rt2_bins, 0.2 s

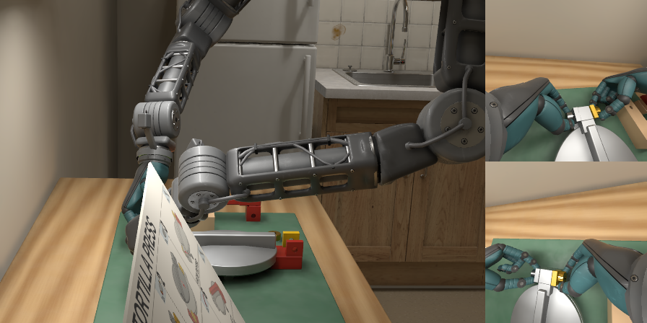R 393 -40 47, -27 79 -55, 70 -23 -68, 10, tips 14 28 124, 16 62 125, 6 44 63, -10 42 56. L 417 37 50, -41 -57 -71, -91 29 30, 6, tips 15 -30 124, 16 -59 125, 7 -44 64, -10 -42 57. Base. Camera 742 1114 496, -38 -89 -25, -92 38 4

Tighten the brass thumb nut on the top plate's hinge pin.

0 129 128 127 141 165 128 255 128 128 128 128 128 128 128 128 128 128 128 128 127 128 128 115 88 129 255 128 128 128 128 128 128 128 127 127 128 127 127 128 128 128
